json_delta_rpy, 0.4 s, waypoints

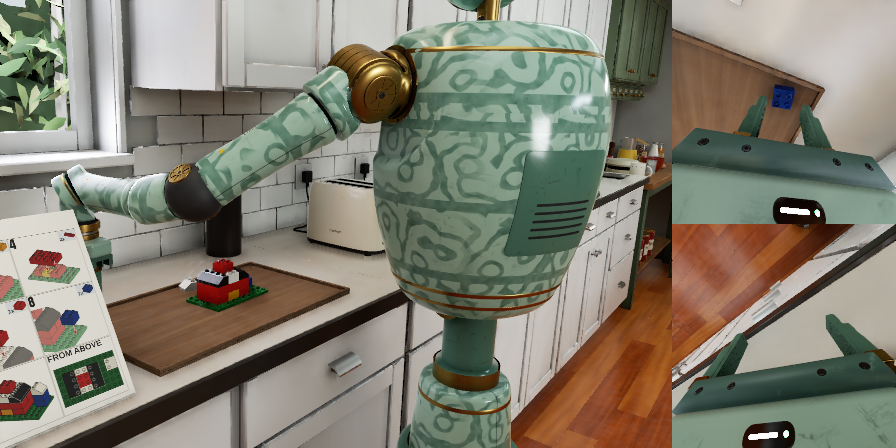R 436 -366 985, 0 0 -100, 0 100 0, 110. L 372 626 971, 1 0 -100, 85 52 1, 46. Base. Camera -778 763 1374, 84 -50 -22, -50 -86 4

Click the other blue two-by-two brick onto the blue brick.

{"right": {"position": {"x": -0.2, "y": -0.2, "z": 0.0}}, "left": {"position": {"x": -0.9, "y": -1.8, "z": -35.7}, "rotation": {"roll": 0.0, "pitch": 0.0, "yaw": 2.5}}, "base": {"forward": 0.1, "left": -0.2, "turn_left": 0.0}}
